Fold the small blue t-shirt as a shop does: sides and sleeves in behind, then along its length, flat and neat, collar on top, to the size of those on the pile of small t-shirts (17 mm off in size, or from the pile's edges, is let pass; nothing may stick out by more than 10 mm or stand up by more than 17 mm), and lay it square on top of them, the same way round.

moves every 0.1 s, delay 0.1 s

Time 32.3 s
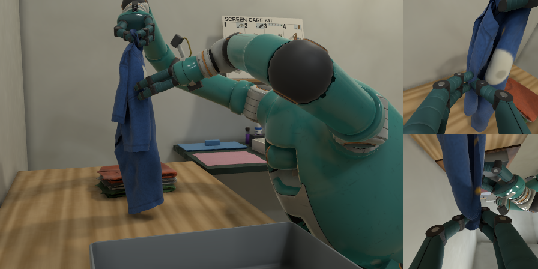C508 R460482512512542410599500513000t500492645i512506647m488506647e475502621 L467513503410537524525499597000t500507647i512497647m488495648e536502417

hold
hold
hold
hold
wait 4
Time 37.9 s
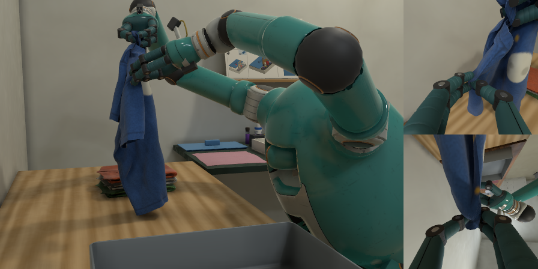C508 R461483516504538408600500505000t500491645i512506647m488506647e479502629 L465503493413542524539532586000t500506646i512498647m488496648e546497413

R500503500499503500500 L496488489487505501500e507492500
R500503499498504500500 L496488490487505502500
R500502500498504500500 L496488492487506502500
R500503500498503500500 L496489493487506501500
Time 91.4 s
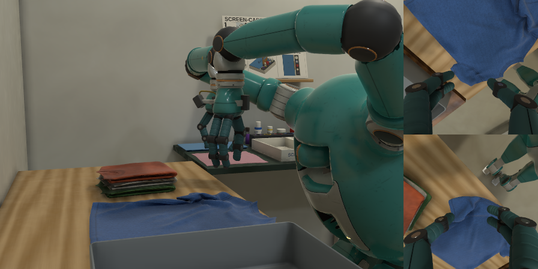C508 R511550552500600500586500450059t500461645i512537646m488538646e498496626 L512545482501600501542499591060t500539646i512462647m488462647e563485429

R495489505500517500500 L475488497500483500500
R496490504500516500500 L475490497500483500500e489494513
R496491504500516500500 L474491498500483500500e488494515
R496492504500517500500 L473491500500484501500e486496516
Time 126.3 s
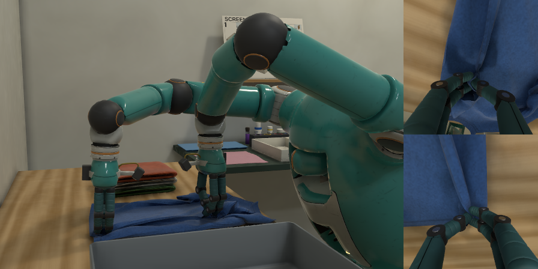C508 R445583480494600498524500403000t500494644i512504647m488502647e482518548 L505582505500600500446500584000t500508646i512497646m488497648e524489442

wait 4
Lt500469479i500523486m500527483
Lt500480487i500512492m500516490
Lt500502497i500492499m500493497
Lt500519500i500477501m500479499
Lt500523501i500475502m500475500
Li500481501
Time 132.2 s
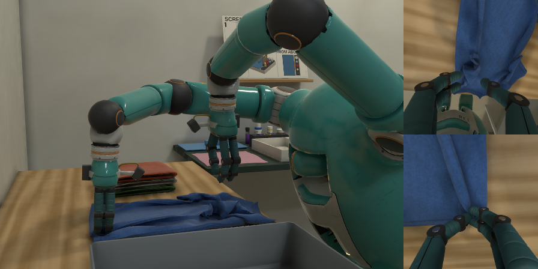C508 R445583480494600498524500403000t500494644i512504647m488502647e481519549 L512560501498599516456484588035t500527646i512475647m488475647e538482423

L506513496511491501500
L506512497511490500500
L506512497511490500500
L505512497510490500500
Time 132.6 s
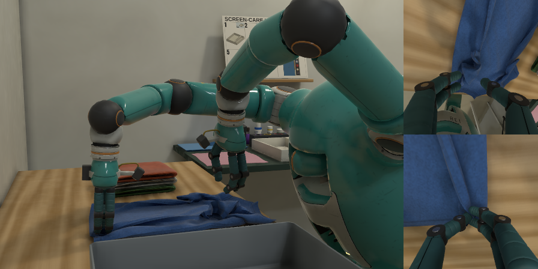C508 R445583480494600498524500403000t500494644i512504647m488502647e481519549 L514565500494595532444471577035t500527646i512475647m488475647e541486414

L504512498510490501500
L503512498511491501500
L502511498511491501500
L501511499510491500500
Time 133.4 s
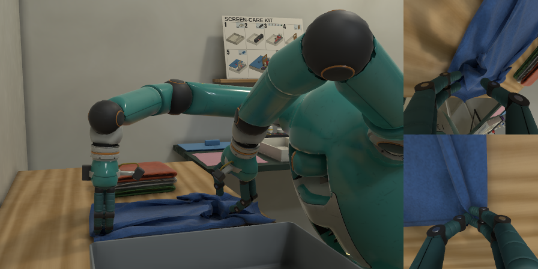C508 R445583480494600498524500403000t500494644i512504647m488502647e481519549 L516575500484585551430454555035t500527646i512475647m488475647e544494406

L498510502
L498507502
L497504502
L496503503
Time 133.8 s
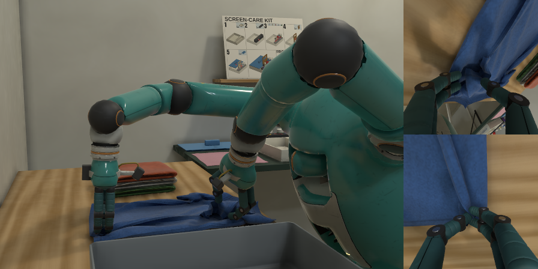C508 R445583480494600498524500403000t500494644i512504647m488502647e481519549 L515579501484585551430454555035t500527646i512475647m488475647e542496407

L496503503
L496502504
L496501504
L496500504
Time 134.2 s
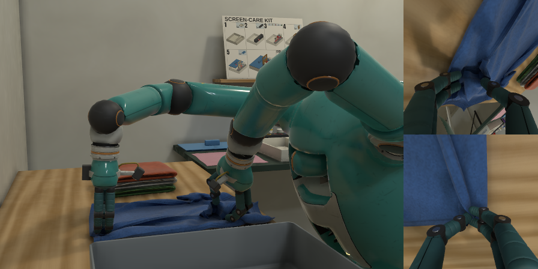C508 R445583480494600498524500403000t500494644i512504647m488502647e481519549 L513580502484585551430454555035t500527646i512475647m488475647e540496409

L497500502
hold
hold
hold
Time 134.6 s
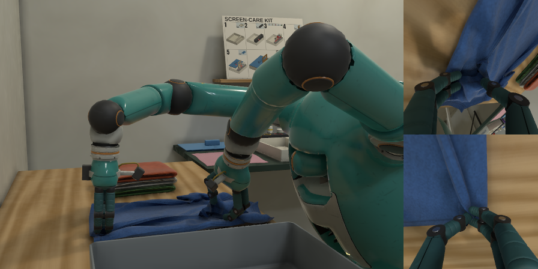C508 R445583480494600498524500403000t500494644i512504647m488502647e481519549 L512580503484585551430454555035t500527646i512475647m488475647e539497409

hold
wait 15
L500501501t500495500i500506500m500506500
L500501502
L500501503t500495500i500506500m500506500
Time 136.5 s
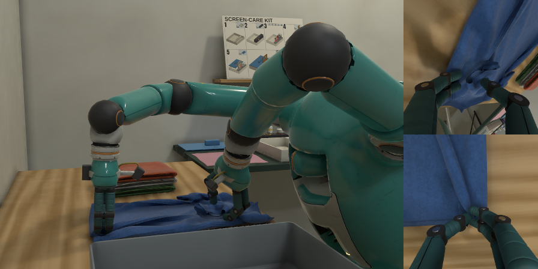C508 R445583480494600498524500403000t500494644i512504647m488502647e481519549 L512580503484585551430454555030t500524646i512478647m488477647e539497409

L501501503t500495500i500506500m500506500
L501501502t500495500i500506500m500506500
L501501502t500495500i500506500m500506500
Lt500495500i500506500m500506500
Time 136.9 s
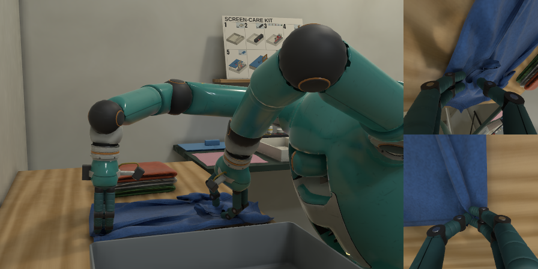C508 R445583480494600498524500403000t500494644i512504647m488502647e481519549 L513580504484585551430454555016t500518645i512485647m488484647e538497410

Lt500495500i500506500m500506500
Lt500495500i500506500m500506500
Lt500495500i500506499m500506499
Lt500495500i500506499m500506499
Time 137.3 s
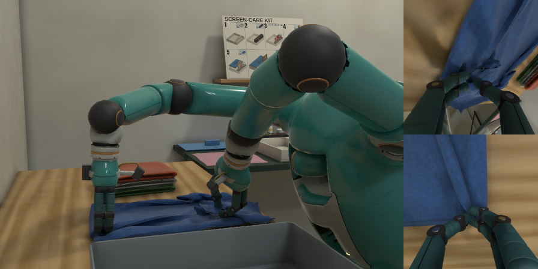C508 R445583480494600498524500403000t500494644i512504647m488502647e481519549 L513581505484585551430454555003t500512646i512492647m488491647e538497410

Lt500495500i500506500m500506500
Lt500495500i500505500m500505500
Lt500495500i500504500m500504500
Lt500494499
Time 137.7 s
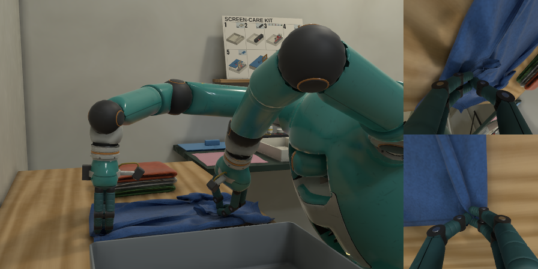C508 R445583480494600498524500403000t500494644i512504647m488502647e481519549 L513581504484585551430454555000t500506646i512497648m488497647e538497410

Lt500494497i500505498m500505498
Lt500484491i500514493m500514493
Lt500474483i500522487m500522487
Lt500469478i500527484m500526484
Li500525484
L500499500499501500500t500474481
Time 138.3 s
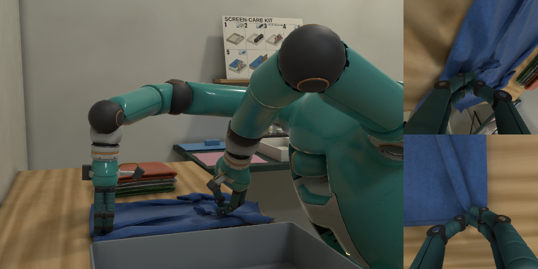C508 R445583480494600498524500403000t500494644i512504647m488502647e481519549 L513581504484585551430454555000t500498642i512504644m488504644e538497410

L500493499496504501500t500479484i500517488m500518488e501488506
L501486498493507501500t500483487i500514491m500514491
L503484498492508501500t500482487m500515491
L504485498492508501500t500514507i500487505m500487505
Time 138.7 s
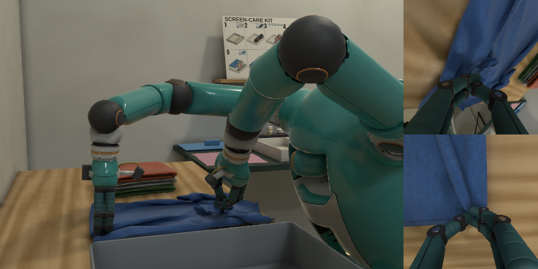C508 R445583480494600498524500403000t500494644i512504647m488502647e481519549 L513577504486588546435457563000t500491638i512509641m488509642e539491413

R500500500 L503485497492507502500
L503485497493508502500
L504487496493508501500
L504488496492508501500t500513506i500491504
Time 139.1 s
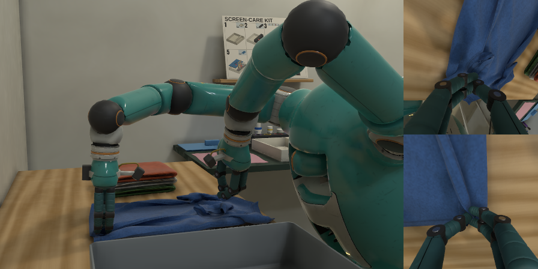C508 R445583481494600498524500403000t500494644i512504647m488502647e481519549 L515571502489592537444463574000t500493639i512505643m488504643e540487415

L504488496493510502500m500491504
L504488495494513502500i500490504
L505489494494513502500t500514506
L506490493494513502500m500490504
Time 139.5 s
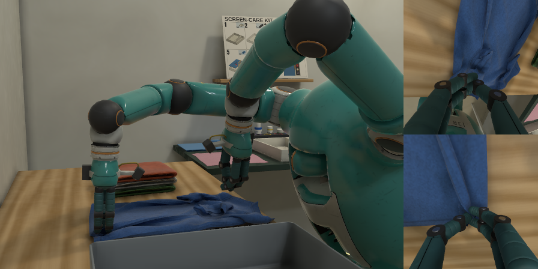C508 R445583481494600498524500403000t500494644i512504647m488502647e481519549 L517566500492595529458470586000t500493639i512504643m488504644e542484415

L506490493494514502500i500490504e505494500
L506491493495514502500t500514506e505495500
L507491493495513502500i500489504e505495499
L508492492494513502500m500489504
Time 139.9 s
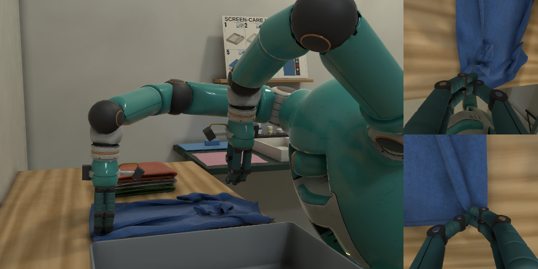C508 R445583481494600498524500403000t500494644i512504647m488502647e481519549 L519562497494597523477476594000t500493639i512505643m488504643e544482415

L507492492494514502500t500515506i500489505
L507493492495512501500t500515505i500488505m500489505
L504496495497507501500m500488505
hold
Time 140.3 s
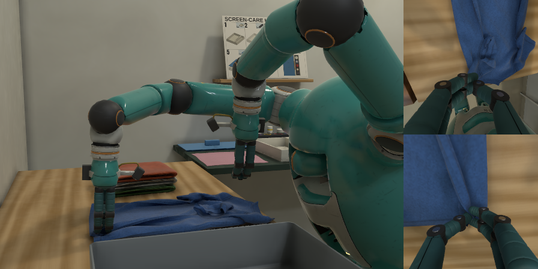C508 R445583481494600498524500403000t500494644i512504647m488502647e481519549 L522558493495598517495483598000t500494638i512505643m488505643e545481414

hold
Lt500514506i500487506
Lt500515506m500487506
Lt500515505
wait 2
Lt500514505m500486506
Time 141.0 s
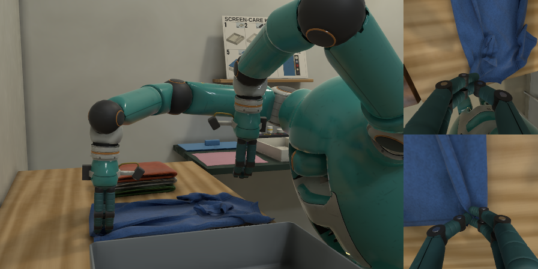C508 R445583481494600498524500403000t500494644i512504647m488502647e481519549 L522558493494598516496483599000t500497637i512508642m488507642e545481414

Li500486506
Lm500486506
Lt500513504i500486506
Lm500486506
Li500486506m500486506
Lt500512504i500486506m500487506
hold
Lt500513505i500485507m500485507
Lt500511504i500486506m500486506
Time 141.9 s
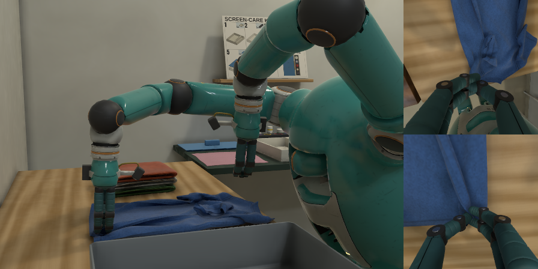C508 R445583481494600498524500403000t500494644i512504647m488502647e481519549 L522558493494598516496483599000t500498636i512508641m488508641e545481414

hold
Lt500545511i500486507m500485507
Lt500573506i500486506m500486506
Lt500570505
Lt500539498i500495502m500495502
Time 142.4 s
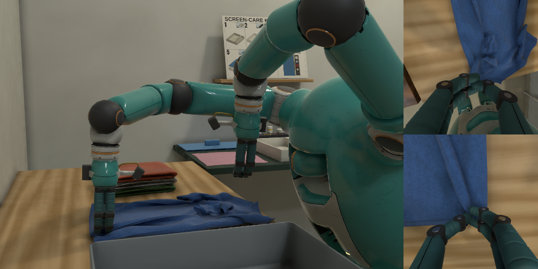C508 R445583481494600498524500403000t500494644i512504647m488502647e481519549 L522558493494598516496483599030t500546647i512499646m488499646e545481414

Lt500492500i500510494m500510494
Lt500468501i500520488m500520488
Lt500465499i500520487m500520487
Lt500509498i500488506m500488506
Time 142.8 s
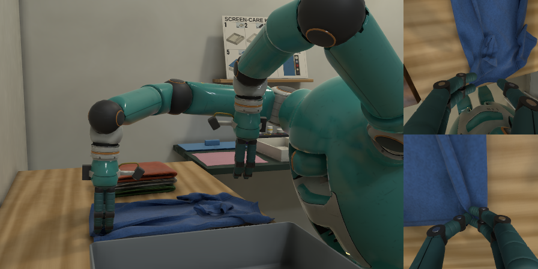C508 R445583481494600498524500403000t500494644i512504647m488502647e481519549 L522558493494598516496483599017t500544646i512510639m488510639e545481414

Lt500512498i500482510m500482510
Lt500503499
Lt500495500
Lt500495500m500498501
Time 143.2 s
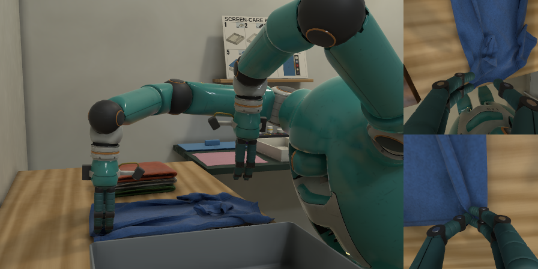C508 R445583481494600498524500403000t500494644i512504647m488502647e481519549 L522558493494598516496483599033t500547645i512497646m488497646e545481414

Lt500495500
Lt500495500
Lt500495501
Lt500495501m500501500
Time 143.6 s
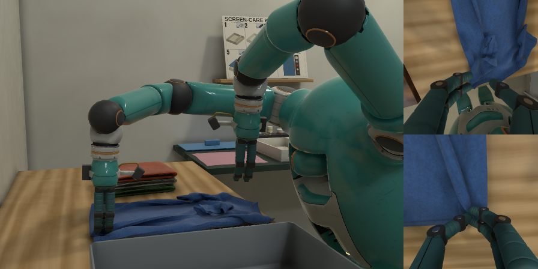C508 R445583481494600498524500403000t500494644i512504647m488502647e481519549 L522558493494598516496483599028t500541645i512496647m488495647e545481414

Lt500495501
Lt500495500
Lt500495500
Lt500495500
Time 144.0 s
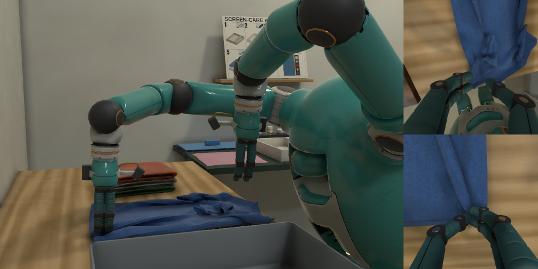C508 R445583481494600498524500403000t500494644i512504647m488502647e481519549 L522558493494598516496483599022t500535646i512496647m488496647e545481414

Lt500495500
Lt500495500
Lt500494500
Lt500494500
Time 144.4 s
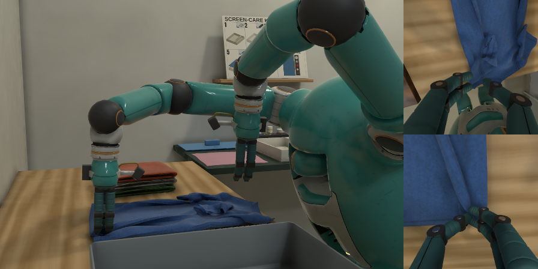C508 R445583481494600498524500403000t500494644i512504647m488502647e481519549 L522558493494598516496483599016t500529646i512496647m488496647e545481414

Lt500494500
Lt500494500
Lt500494500
Lt500494500
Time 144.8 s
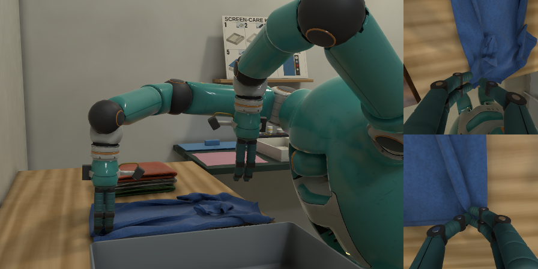C508 R445583481494600498524500403000t500494644i512504647m488502647e481519549 L522558493494598516496483599008t500521646i512496647m488496647e545481414

Lt500494500
Lt500494500
Lt500494500
Lt500494500
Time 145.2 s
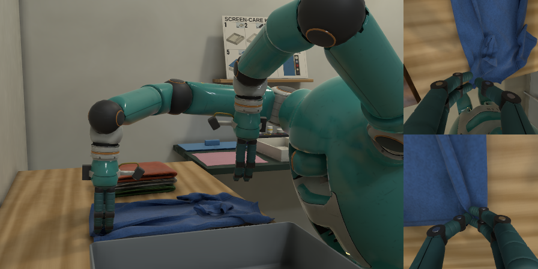C508 R445583481494600498524500403000t500494644i512504647m488502647e481519549 L522558493494598516496483599001t500514646i512496647m488496647e545481414

Lt500494500
Lt500494500
Lt500489495i500509496m500508496
Lt500483490i500514493m500513493
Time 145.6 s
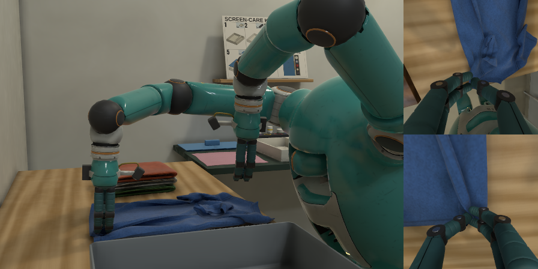C508 R445583481494600498524500403000t500494644i512504647m488502647e481519549 L522558493494598516496483599000t500507646i512496647m488496647e545481414

Lt500483490i500514493m500514493
Lt500482489i500515492m500515492
Lt500486492i500511494m500511494
Lt500494496i500505497m500505497
Lt500500499i500500499m500500499
Lt500502500i500498500m500498500
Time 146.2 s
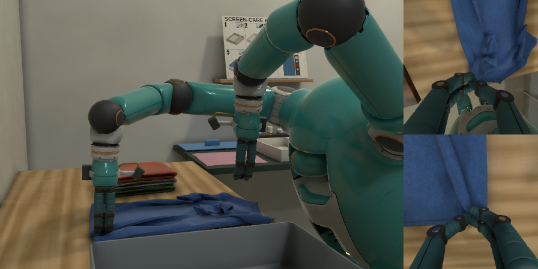C508 R445583481494600498524500403000t500494644i512504647m488502647e481519549 L522558493494598516496483599000t500505644i512498645m488498645e545481414

hold
hold
hold
hold
Li500501500m500501500
hold
hold
hold
Lt500499500
hold
hold
Lt500499500i500501500m500501500
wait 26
L498501505499493499500
L495502510499486498500t500502500i500497500m500497500
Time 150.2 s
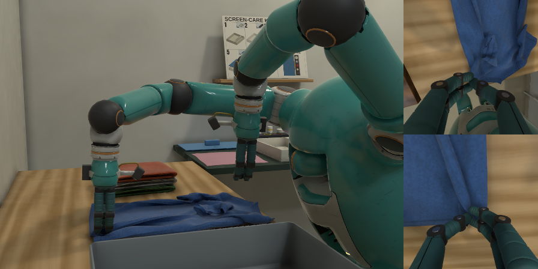C508 R445583480494600498524500403000t500494644i512504647m488502647e481519549 L522558493494599516495483598000t500506644i512497646m488497646e545480416

L493503512498484497500t500511501i500488501m500488501
L493504511498484497500t500518501i500481501m500481501e486503515
L494505511498483498500t500516501i500482501m500482501
L494506510498483498500
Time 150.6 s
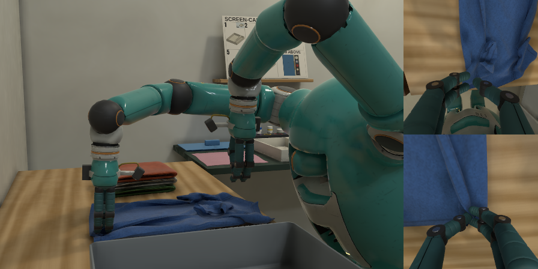C508 R445583481494600498524500403000t500494644i512504647m488502647e481519549 L520560498495599512471487595018t500519645i512484647m488484647e539480423

L494506510498483498500
L495507510499484498500
L495507510499484498500
L495508509498483498500
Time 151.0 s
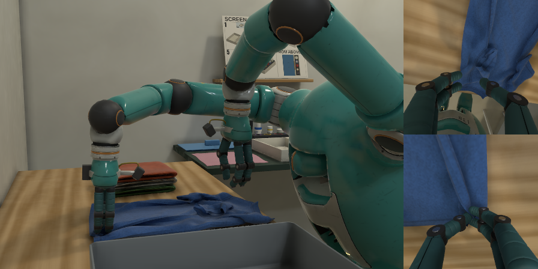C508 R445583481494600498524500403000t500494644i512504647m488502647e481519549 L517563502496600508448491585032t500525646i512476647m488476647e536479430

L495509509498483498500
L496509509499484497500
L496509509499484497500
L496510508498484498500e495498518
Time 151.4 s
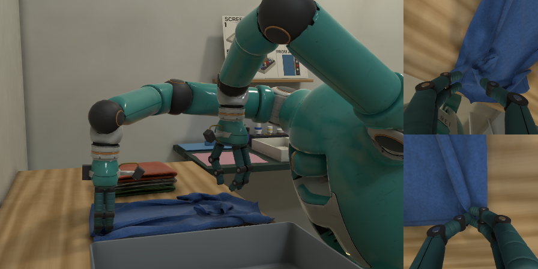C508 R445583481494600498524500403000t500494644i512504647m488502647e481519549 L515566506498600505428495570032t500525646i512476647m488476647e532479437

L496511508498485499500e495498518
L496512508499487499500e494501516
L496513508499489499500
L497515508499489500500
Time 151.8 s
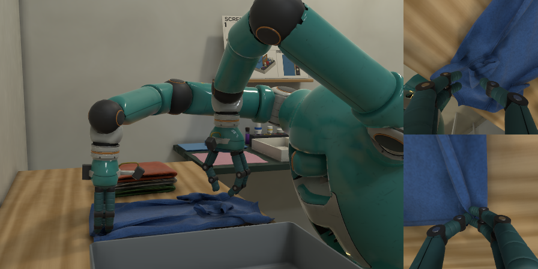C508 R445583481494600498524500403000t500494644i512504647m488502647e481519549 L514571510500600502415498553032t500525646i512476647m488476647e530480444

L498515506499488500500
L498514504499489500500
L499513502499493500500
L500512501
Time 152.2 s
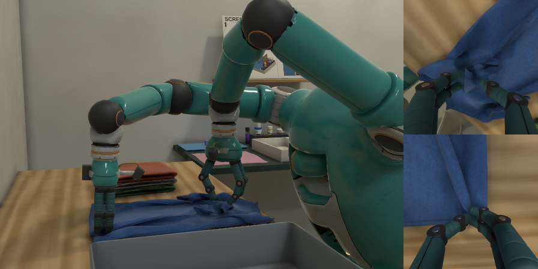C508 R445583481494600498524500403000t500494644i512504647m488502647e481519549 L513578512500600500408500539032t500525646i512476647m488476647e527481450

L500511500
L500510500
L500508500
L500507500
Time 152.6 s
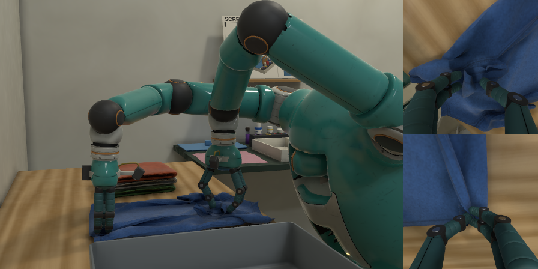C508 R445583480494600498524500403000t500494644i512504647m488502647e481519549 L513582512500600500407500538032t500525646i512476647m488476647e526483451

L500505500
hold
hold
hold
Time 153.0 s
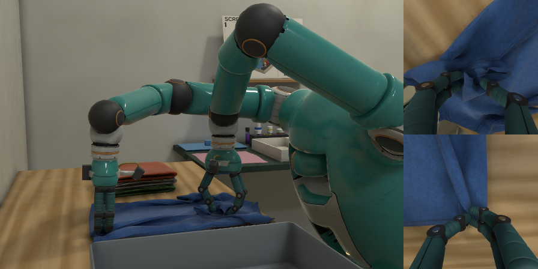C508 R445583481494600498524500403000t500494644i512504647m488502647e481519549 L513584512500600500408500538032t500525646i512476647m488476647e525484451

Lt500495500i500506500m500506500
hold
Lt500495500i500506500m500506500
Lt500495500i500506500m500506500
Lt500495500i500506500m500506500
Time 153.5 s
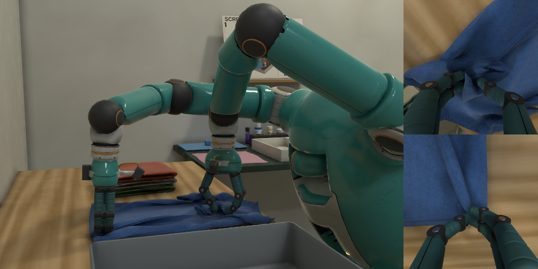C508 R445583481494600498524500403000t500494644i512504647m488502647e481519549 L513584512500600500408500538019t500519646i512483647m488483647e525484451

Lt500495500i500506500m500507500
Lt500495500i500506500m500507500
Lt500495500i500506499m500507499
Lt500495500i500506499m500507499
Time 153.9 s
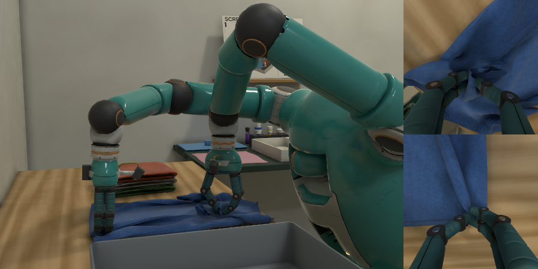C508 R445583481494600498524500403000t500494644i512504647m488502647e481519549 L513584512500600500408500538005t500513646i512490647m488491647e526484451

Lt500495500i500506500m500506500
Lt500495500i500505500m500505500
Lt500494500i500505500m500506500
Lt500493499i500506499
Lt500495498i500504498m500505498
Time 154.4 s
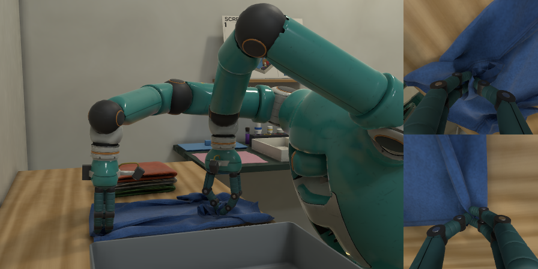C508 R445583481494600498524500403000t500494644i512504647m488502647e481519549 L513584512500600500408500538000t500508647i512495647m488496648e526484451

Lt500488494i500510496m500511495
Lt500482491i500515493m500516492
Lt500480490i500516493m500517492
Li500515493
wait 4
L501494499500505499500
L501488499500510499500
L501485498500512500500
